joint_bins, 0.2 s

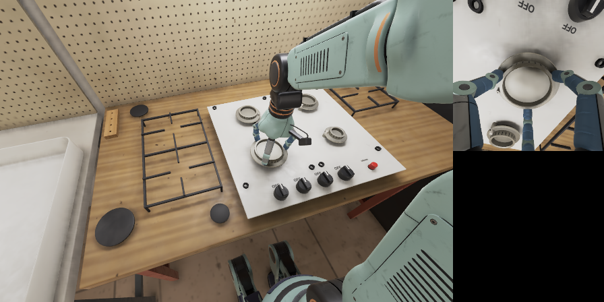R joints 7 -3 116 2 54 -90, 366 -44 897, 0 0 -100, 15 99 0, 87, tips 0 -54 146, 44 25 146, -44 24 146. Torso joints 109. Base. Head -17 53. Camera 65 188 1350, 58 -18 -79, -30 -96 0

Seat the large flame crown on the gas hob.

128 128 127 128 129 128 166 128 124 129 132 130 127 125 130 127 128 128 128 128 128 128
